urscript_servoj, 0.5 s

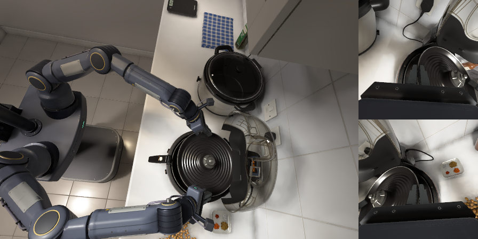R joints 15 61 50 37 128 -50 19, 808 -218 186, 69 26 -68, -4 -92 -40, 6. L joints -9 62 20 39 140 -41 38, 803 39 186, 70 -25 -67, 7 -91 41, 6. Torso joints 527. Camera 601 -191 880, 9 36 -93, 99 10 13
servoj([0.2681, 1.0662, 0.8655, 0.6446, 2.2392, -0.8693, 0.3320]) # right
rq_move(242) # right
servoj([-0.1496, 1.0768, 0.3460, 0.6777, 2.4455, -0.7139, 0.6705]) # left
rq_move(240) # left
set_torso([0.527])

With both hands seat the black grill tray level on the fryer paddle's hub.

servoj([0.2757, 1.0639, 0.8645, 0.6630, 2.2376, -0.8596, 0.3391]) # right
rq_move(255) # right
servoj([-0.1458, 1.0730, 0.3437, 0.6969, 2.4425, -0.6961, 0.6824]) # left
rq_move(255) # left
